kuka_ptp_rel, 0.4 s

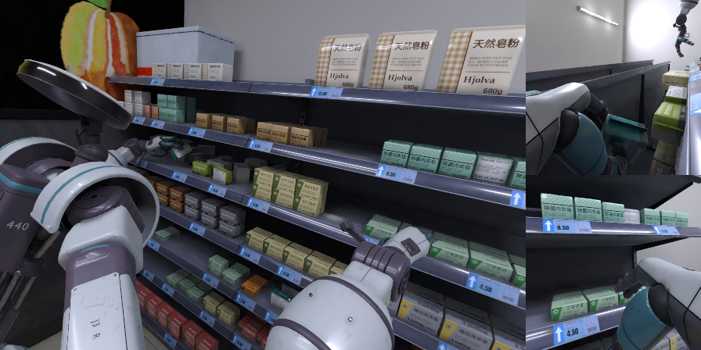R joints -37 58 80 114 81 -27 40, 530 -727 1165, 73 26 -63, 63 -60 49, 119, tips 21 -14 152, 30 130 154, 6 130 154. L joints 51 54 6 100 -37 56 75, 718 378 1217, 76 -61 -22, 31 64 -70, 37, tips 22 -31 153, 30 -85 154, 6 -92 153. Torso joints 422. Base. Camera -184 -778 1501, 80 54 -26, 57 -81 10

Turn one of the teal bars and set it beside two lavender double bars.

L: PTP_REL {A1 -10.96, A2 -1.87, A3 6.54, A4 10.60, A5 -8.49, A6 -26.36, A7 -0.28}
L: GRIP(21.8)
